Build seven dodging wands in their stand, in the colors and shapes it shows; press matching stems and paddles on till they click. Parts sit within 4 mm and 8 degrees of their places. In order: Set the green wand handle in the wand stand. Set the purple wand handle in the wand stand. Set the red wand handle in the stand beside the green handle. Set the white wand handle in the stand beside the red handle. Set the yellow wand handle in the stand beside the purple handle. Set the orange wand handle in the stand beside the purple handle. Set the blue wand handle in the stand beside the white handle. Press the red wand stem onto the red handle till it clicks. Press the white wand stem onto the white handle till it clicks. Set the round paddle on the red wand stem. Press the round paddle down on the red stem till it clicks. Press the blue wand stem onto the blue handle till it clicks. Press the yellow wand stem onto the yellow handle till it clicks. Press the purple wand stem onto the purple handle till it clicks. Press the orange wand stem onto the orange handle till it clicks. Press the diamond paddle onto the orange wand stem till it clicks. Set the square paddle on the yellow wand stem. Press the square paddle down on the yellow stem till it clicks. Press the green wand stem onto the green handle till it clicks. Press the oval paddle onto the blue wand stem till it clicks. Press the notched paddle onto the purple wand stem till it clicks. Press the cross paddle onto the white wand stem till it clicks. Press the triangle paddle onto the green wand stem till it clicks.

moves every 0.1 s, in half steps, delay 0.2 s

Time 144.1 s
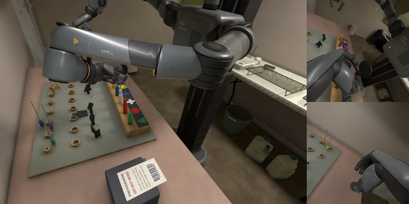C537 R408571477500600500405500468035t517521624i526573625m506572625r487540567e491512549 L480569374589539524536470412001t517468608i525445609m506456567r487458560e533535335

L502512501
L502512501
hold
hold
hold
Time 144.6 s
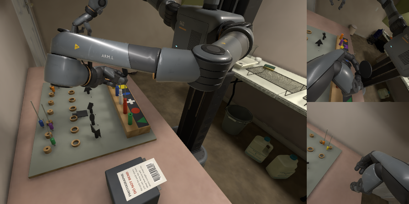C537 R408571477500600500405500468035t517521624i526573625m506572625r487540567e491512549 L480572374589539524536470412001t517468608i525445609m506456567r487458560e533537335

L499500502500514500500t501496498i500504498m500500502r500501501
L499500502500526500500t501493497i500506497m500500501e469496526
L499498502500520500500t501490496i499509495m500500498r500500499
Lt501491496i499508495r500499497
Lm500500497
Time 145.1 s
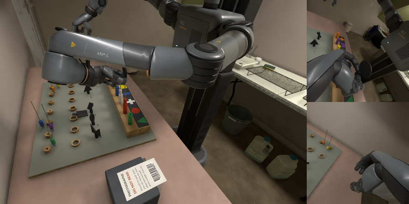C537 R407571476500600500405500468035t517521624i526573625m506572625r487540567e491511549 L480572374591539513526470408000t517467607i525445609m506456569r487459561e529537337

L501500498m500499498r500499498
Lt503492497m500499498r500499498
L500504500
L500510500
L503512499
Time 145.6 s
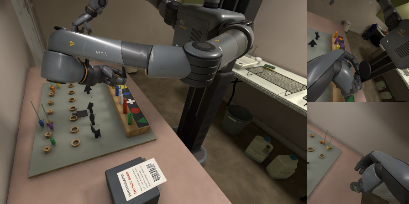C537 R408571476500600500405500468035t517521624i526573625m506572625r487540567e491511549 L480572374591539512525470408000t516466607i525445609m506455564r486457557e528537338

L503512499t502489495i499511494
L501510498t502487494i499512493
Lt503485493i499513492
Lt502493498i500506497m500500499
Lt501493498i499507497
